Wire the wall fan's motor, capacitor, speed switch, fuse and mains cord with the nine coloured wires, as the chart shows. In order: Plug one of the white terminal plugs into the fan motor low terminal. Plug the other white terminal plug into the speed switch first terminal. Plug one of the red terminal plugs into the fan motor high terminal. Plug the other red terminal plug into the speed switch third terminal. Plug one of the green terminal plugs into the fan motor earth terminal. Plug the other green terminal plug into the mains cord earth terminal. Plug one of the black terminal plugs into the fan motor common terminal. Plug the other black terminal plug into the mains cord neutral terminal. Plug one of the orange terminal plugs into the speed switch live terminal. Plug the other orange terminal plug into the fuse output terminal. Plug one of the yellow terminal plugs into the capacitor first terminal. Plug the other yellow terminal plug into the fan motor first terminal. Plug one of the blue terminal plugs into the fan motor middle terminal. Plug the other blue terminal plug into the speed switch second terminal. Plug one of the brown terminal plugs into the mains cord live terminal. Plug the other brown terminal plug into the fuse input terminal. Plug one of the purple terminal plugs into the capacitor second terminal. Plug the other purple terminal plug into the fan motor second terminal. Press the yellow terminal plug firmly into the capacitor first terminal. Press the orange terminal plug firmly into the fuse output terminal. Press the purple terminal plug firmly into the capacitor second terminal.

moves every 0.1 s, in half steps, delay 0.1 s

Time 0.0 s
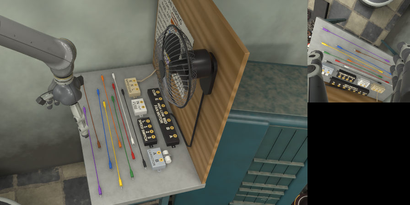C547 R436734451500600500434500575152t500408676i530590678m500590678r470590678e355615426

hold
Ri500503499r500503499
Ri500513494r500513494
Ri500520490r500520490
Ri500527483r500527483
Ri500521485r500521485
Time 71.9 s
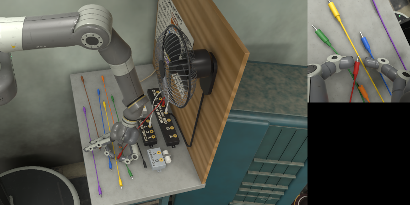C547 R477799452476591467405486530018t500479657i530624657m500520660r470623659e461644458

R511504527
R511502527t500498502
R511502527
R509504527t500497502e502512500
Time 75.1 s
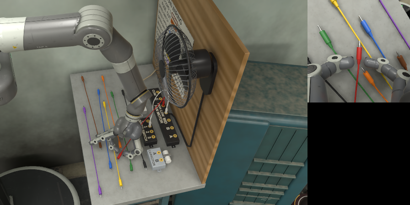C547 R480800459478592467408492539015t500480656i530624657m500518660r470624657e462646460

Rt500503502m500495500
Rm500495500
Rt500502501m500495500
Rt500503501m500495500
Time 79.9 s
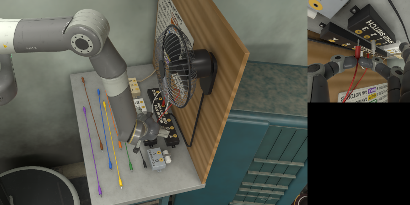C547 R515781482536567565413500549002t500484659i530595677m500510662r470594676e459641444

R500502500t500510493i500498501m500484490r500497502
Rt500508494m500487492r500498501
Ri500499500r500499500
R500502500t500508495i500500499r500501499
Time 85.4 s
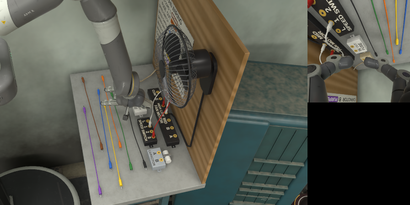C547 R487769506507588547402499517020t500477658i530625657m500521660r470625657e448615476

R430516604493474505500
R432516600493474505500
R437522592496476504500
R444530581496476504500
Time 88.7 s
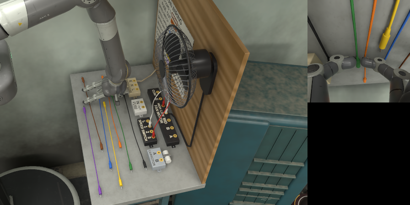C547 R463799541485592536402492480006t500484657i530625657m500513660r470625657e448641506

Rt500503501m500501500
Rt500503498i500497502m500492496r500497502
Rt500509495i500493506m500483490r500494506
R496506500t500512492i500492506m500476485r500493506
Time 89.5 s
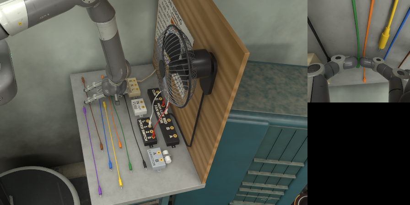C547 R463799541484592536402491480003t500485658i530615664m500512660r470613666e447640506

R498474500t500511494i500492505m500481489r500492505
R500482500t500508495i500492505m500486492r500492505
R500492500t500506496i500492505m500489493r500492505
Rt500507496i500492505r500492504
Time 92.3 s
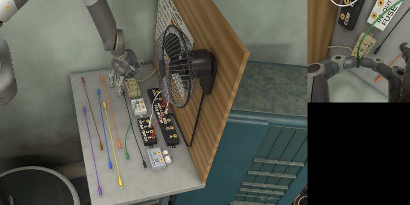C547 R491768543532592524431539440003t500485658i530595676m500511660r470595676e425617518

R576492483457486466500
R578492483453486465500
R578494483451486465500
R572500487449484469500
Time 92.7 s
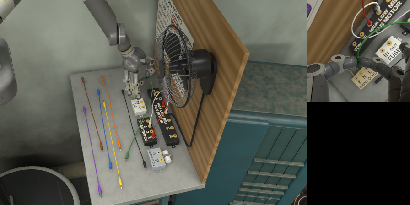C547 R508767538552585499448531421003t500485658i530595676m500511660r470595676e413629535

R565508488449484471500
R553524487450484473500
R539540494456486478500
R524552498471490483500
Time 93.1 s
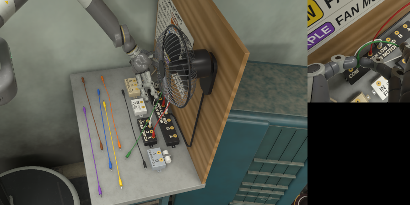C547 R521770535568569477462507408003t500485658i530595676m500511660r470595676e411649543

R514558499487494491500e486586517
R506548499e491562509
R502532500
R500516500t500515491i500499500m500477485r500499500
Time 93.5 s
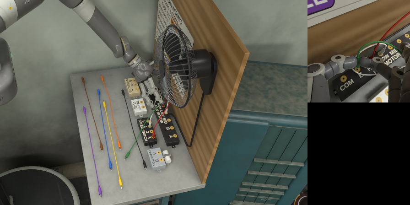C547 R524780534573563473465500406003t500485658i530595676m500511660r470595676e410662545

Rt500511493i500497501m500482489r500497501
R500500500t500508495i500497501m500488493r500497501
Ri500499500r500499501
Ri500501500
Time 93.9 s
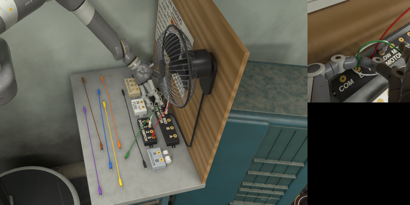C547 R524781534573563473466500406003t500485658i530592677m500511661r470593677e410663545

Rr500501500
R502506500498500500500
R504514502496500502500
R502516502
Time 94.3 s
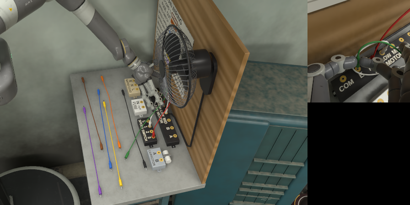C547 R524782534573563473466499406003t500485658i530594677m500511661r470593677e411664544

R502512500r500501499
R498510500
R498508500
R496506500503500506500i500501499
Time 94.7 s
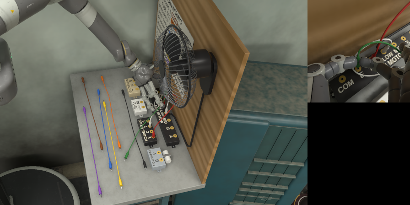C547 R524785534573563472466498406003t500485658i530594677m500511661r470595676e412665544

R492506501506500517500t500509495m500485492
R490506501511502527500t500511494m500483490
R488506501515502532500t500512493m500481488
R492508499515500534500t500514492m500479487
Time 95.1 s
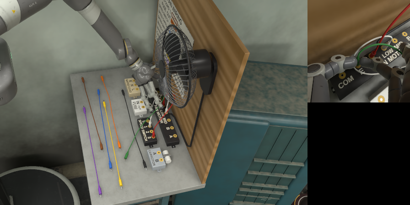C547 R522786535563574476465499406003t500485658i530595676m500511661r470595676e424653535

R498510500515500534500t500515491m500477485e595452405
R504508498512500523500t500516490m500476484e567474428
R502514498e529496467
R498518500502500504500e511512491
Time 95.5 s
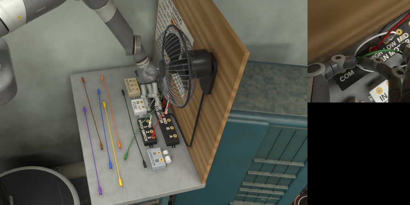C547 R522787535548586483465501406003t500485659i530595676m500511661r470595676e437647522

R498520502
R500520498
R502518496
hold
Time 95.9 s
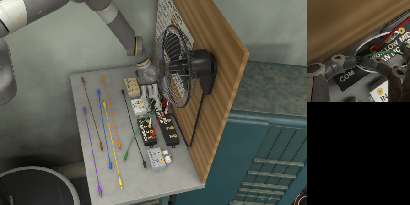C547 R522788535547586483465500406003t500485658i530595676m500511660r470595676e438648522

hold
R502510498
R500504498
R500500498
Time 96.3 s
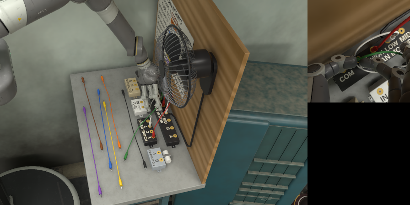C547 R522788535547586483465500406003t500485658i530595676m500511660r470595676e438648521

R502498498
hold
R502498498
hold
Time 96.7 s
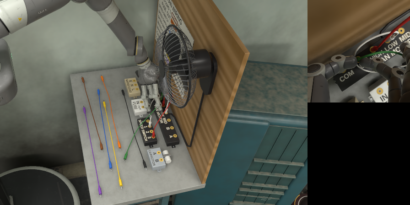C547 R522788535547587483465500406003t500485659i530595676m500511661r470595676e438647521

hold
Rt500514491i500503499m500478485r500503499
Rt500506495i500513493m500490492r500513493
Rt500496498i500524486m500504498r500521488
Rt500493499i500521487m500509499r500522486
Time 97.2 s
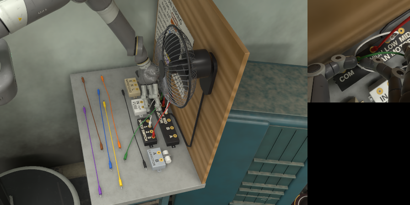C547 R522788535547587483465500406004t500484658i530608670m500511660r470607670e438648521

Rt500492500i500515489m500511500r500518487
R498500500i500509493m500507501
Rt500498500
hold
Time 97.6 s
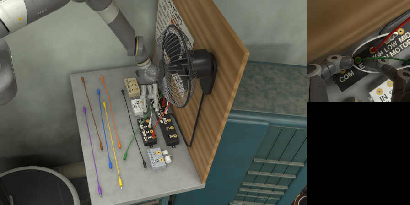C547 R522788535547587483465500406020t500478658i530624658m500521660r470624658e438647521

R500496500
R498488500
R498476500
R498462500
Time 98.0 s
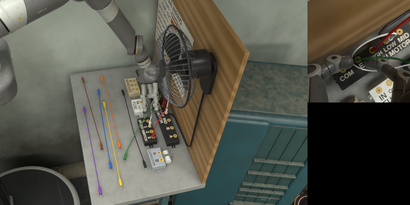C547 R522785535547586483465500406020t500478657i530624657m500521660r470624657e438645521

R493452489
R486448475
R480450460
R475456447502502500500
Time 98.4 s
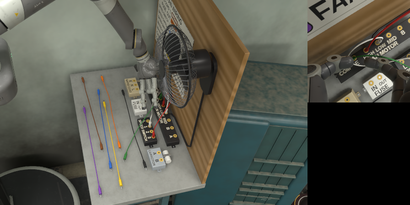C547 R519774530547586483465501406020t500478657i530624657m500521660r470624657e435633519

R474466439508508497500
R471476441517514494500
R471486443521518494500
R471492441523520494500
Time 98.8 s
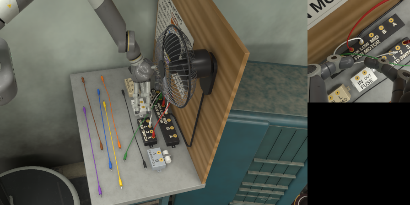C547 R513768517549586489457513411020t500478657i530624657m500521660r470624657e424626525

R470498433527524495500e453524550
R467504423531530495500e477522528
R464508410530536499500e508510499
R459514400530540505500e539492466
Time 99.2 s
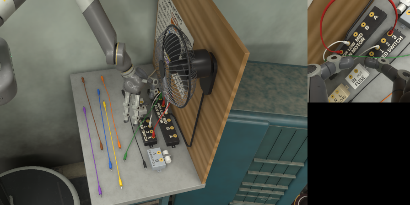C547 R505769500550586497439533428020t500478657i530624657m500521660r470624657e419630532

R458516398527542513500e562472436
R457516403520540518500e571460412
R464514418512536521500
R470514435504530522500
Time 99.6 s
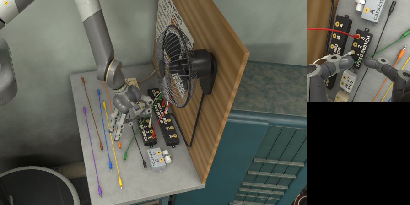C547 R496772479540592497417534456020t500478657i530624657m500521660r470624657e433623515

R478516452498524520500
R485516464494522520500
R491516473492520517500
R494516475493518515500
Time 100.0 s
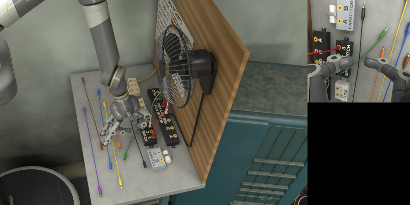C547 R492776470525596488407521471020t500478657i530624657m500521660r470624657e442618496

R494520479491516515500
R498520484488518517500
R497524488486520519500
R497526490484522519500
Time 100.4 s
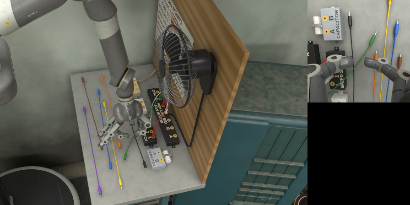C547 R491780466511597477402507484020t500478657i530624657m500521660r470624657e451620474

R497526494480522520500
R498520496476522520500
R498514498480518516500
R498506500489508507500
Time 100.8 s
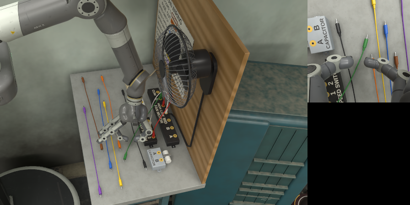C547 R490785464493592462400492500020t500478657i530624657m500521660r470624657e456632474

R500500500496502502500
hold
hold
R495510493500506500500
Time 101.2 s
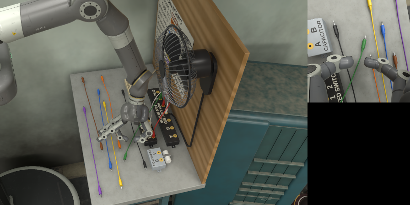C547 R490785464492592461400491501020t500478657i530624657m500521660r470624657e456633474

R489520487500512500500e510518481
R486534481500516500500e515530469
R482542474500516500500
R484536478500514500500
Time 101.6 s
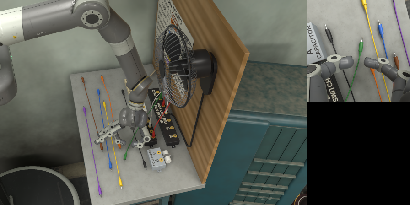C547 R487792460487592462401491512020t500478657i530624657m500521660r470624657e459638470

R489524487500514500500e508522479
R495516493e506516474
R498514496e506514482
R500518498500500498500
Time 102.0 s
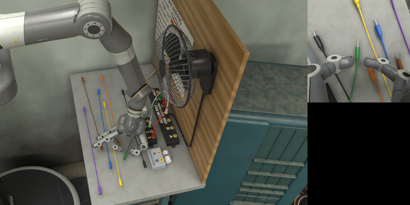C547 R485796458485591463402491518020t500478657i530624657m500521660r470624657e460642466

R500524502
R500520502
R500512500
hold
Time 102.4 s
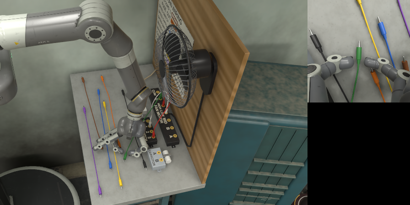C547 R486800458486592463402492518018t500479656i530624657m500521660r470625657e461645466

Rt500498502
Rt500498503
hold
Rt500502503m500496500
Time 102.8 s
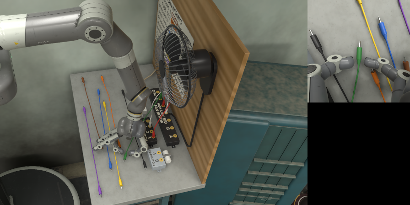C547 R486800458486592463402492518018t500479656i530624657m500521660r470625656e461645466

R498508500t500503502m500495500
hold
Rt500503501m500495500
Rm500495500
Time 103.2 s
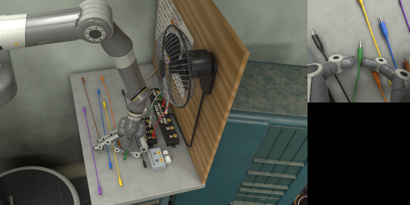C547 R486800458486592463402493518010t500482657i530624657m500515660r470625656e461645466

Rm500495500
Rt500502501m500495500
Rt500503501m500495500
Rt500498501m500499500
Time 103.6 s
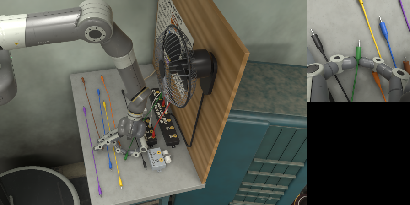C547 R486800459486592463402492518004t500484657i530624657m500511660r470625656e461645466

Rt500503499i500497502m500492495r500496503
Rt500509495i500494505m500484489r500493506
Rt500514493i500493506m500477484r500493506
Ri500492506m500477485r500492506
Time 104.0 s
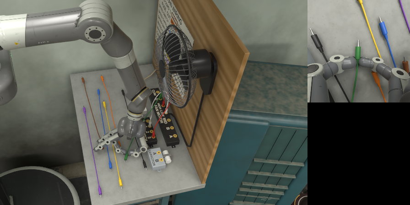C547 R486800459486592463402492518004t500483656i530619661m500510660r470623658e461645466

R496500500i500492506
R496494500i500492506r500492506
R498482500500500500500t500514492i500492505m500476483r500492506
R500472500t500515492i500492505r500492506
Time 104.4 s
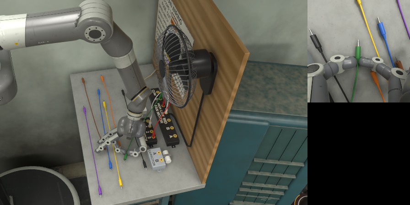C547 R485798459485592463402491518003t500484657i530610669m500510661r470615664e461644466

R500472500t500512494i500492505m500480487r500492505
R500482500t500508496i500492505m500485491r500492505
R500492500t500507497i500492504m500487492r500492505
Ri500495502r500492505
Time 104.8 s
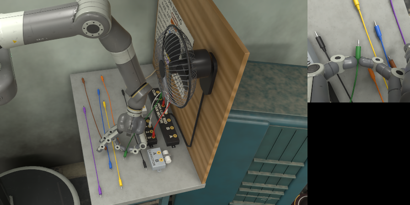C547 R485794459485592463402492518003t500484658i530600674m500510661r470606670e460640465

Rr500492504
R500500500t500507496i500497501r500491504
hold
Rt500508495m500486491
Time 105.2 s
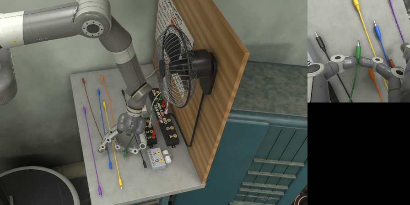C547 R485794459485592463402491518003t500484658i530596676m500510661r470598674e460640465

R500500500t500510494m500483489r500497502
R500490504503502494500t500511493m500482488
R499478508507504489500
R500456518513504485500t500510494m500483489r500498501
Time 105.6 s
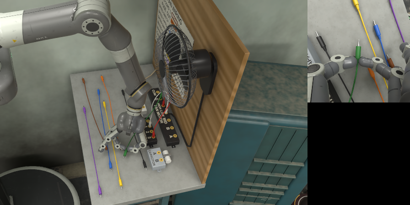C547 R485791460488593466402495519003t500484658i530595676m500510661r470595676e459636465

R499436528518504484500t500507496i500498501m500488493r500498501
R500424538520506482500i500499500
R500422546522506480500t500508495m500487492r500499500
R500434564526506480500t500509494m500484490r500501500
